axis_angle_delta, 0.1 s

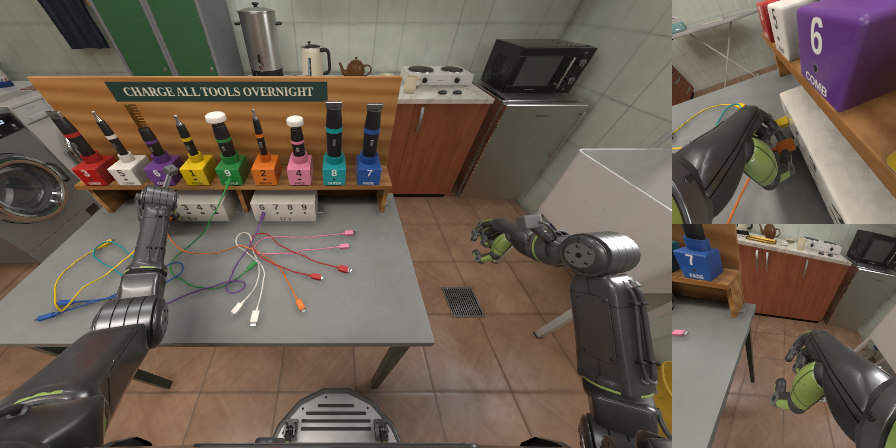R 448 -338 114, 17 42 -89, 96 -28 5, 17, tips 17 25 107, 17 69 107, 6 44 74, -10 40 66, -21 39 60. L 627 541 34, 42 2 -91, -3 -100 -3, 6, tips 17 -32 107, 18 -60 109, 7 -46 62, -10 -43 55, -22 -42 50. Base. Head 0 46. Camera 102 0 556, 70 0 -72, 0 -100 0

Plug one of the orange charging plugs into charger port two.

right position: 0.0 0.0 0.0; gripper: 1.7; thumb: 0.0 0.0 0.0; index: 0.0 0.0 0.0; middle: 0.0 0.0 -0.1; ring: 0.0 0.0 0.0; little: 0.0 0.0 -0.1
left position: 0.2 -0.1 0.0; rotation: -0.46 -0.10 -0.88 0.1; gripper: 0.0; thumb: 0.3 -2.2 -1.4; index: 0.5 2.3 -1.6; middle: 0.0 0.0 0.0; ring: 0.0 0.0 0.1; little: 0.1 0.0 0.0
base: 0.0 0.0 0.0
head: -0.1 -0.1
